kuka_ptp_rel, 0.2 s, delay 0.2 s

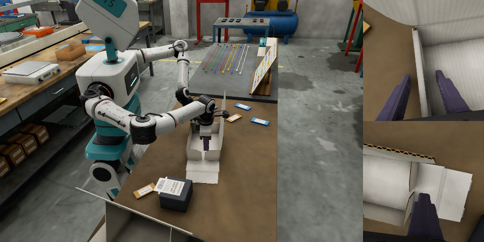R joints 90 39 -95 92 -84 78 -129, 500 -158 924, 0 15 -99, 1 -99 -15, 0. L joints 95 29 -127 114 -134 60 -76, 485 128 828, 48 0 -88, 0 -100 0, 49. Torso joints 381. Base. Camera 539 -1128 1700, -13 83 -54, 99 12 -5

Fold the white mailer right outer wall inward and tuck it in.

R: PTP_REL {A1 -1.28, A2 3.42, A3 -1.06, A4 0.56, A5 -1.93, A6 -0.33, A7 -2.67}
L: PTP_REL {A1 0.47, A2 -0.84, A3 0.52, A4 -1.87, A5 4.30, A6 -1.22, A7 -2.75}
L: GRIP(103.7)
